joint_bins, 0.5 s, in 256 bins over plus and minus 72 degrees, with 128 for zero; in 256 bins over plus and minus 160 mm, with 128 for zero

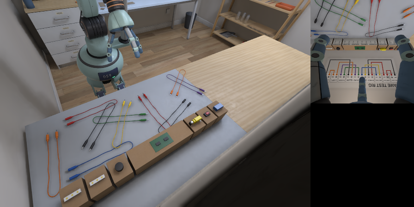R joints -3 -18 120 -4 39 -54, 406 15 312, 49 -1 -87, 44 87 24, 142, tips 0 -82 147, 71 41 147, -71 41 147. Torso joints 207. Base. Camera 885 -190 636, -50 38 -78, 54 84 6

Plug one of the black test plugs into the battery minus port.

91 146 104 113 162 163 255 128 128 128 128 128 128 128 128 128 128 128 128 128
